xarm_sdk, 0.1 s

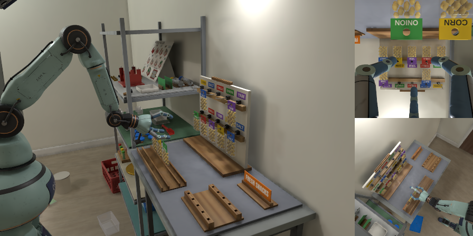R 608 51 191, 92 -2 -38, 21 86 46, 89, tips 0 -49 147, 43 25 147, -51 30 147. Base. Camera 224 -1073 636, 35 88 -31, 93 -38 -4
arm.set_servo_cartesian([607.7, 50.7, 191.1, 129.5, 53.3, 122.2])
arm.set_gripper_position(534)
arm.move_thumb(0.0, -49.1, 146.9)
arm.move_index(42.5, 24.9, 146.7)
arm.move_middle(-51.4, 30.0, 146.6)
base.move(0.0, 0.0, 0.0)

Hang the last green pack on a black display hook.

arm.set_servo_cartesian([585.4, 40.8, 171.0, 129.6, 53.3, 122.2])
arm.set_gripper_position(533)
arm.move_thumb(0.0, -49.6, 146.9)
arm.move_index(42.3, 24.6, 146.7)
arm.move_middle(-51.4, 30.1, 146.5)
